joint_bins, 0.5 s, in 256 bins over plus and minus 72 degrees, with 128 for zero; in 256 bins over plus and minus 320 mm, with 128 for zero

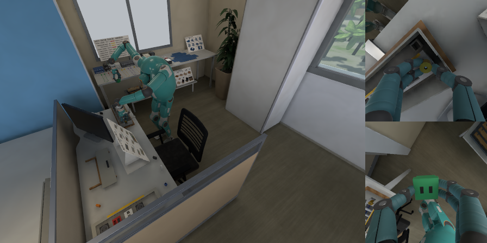R joints 78 126 -86 131 -79 67 -6, 246 -469 959, 0 -1 -100, -90 -43 1, 42, tips 0 -29 145, 12 29 146, -12 29 146. L joints 84 37 -85 70 -93 72 84, 545 127 801, 0 0 -100, 83 55 1, 13, tips 0 17 145, 12 -14 147, -12 -12 146. Torso joints 476. Base. Camera 979 1378 1815, -54 -53 -66, -68 73 -3

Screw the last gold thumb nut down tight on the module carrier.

128 128 128 128 128 128 128 54 128 128 128 128 128 128 128 128 128 129 127 127 127 128 128 65 0 128 128 128 128 128 128 128 128 128 128 128 128 128
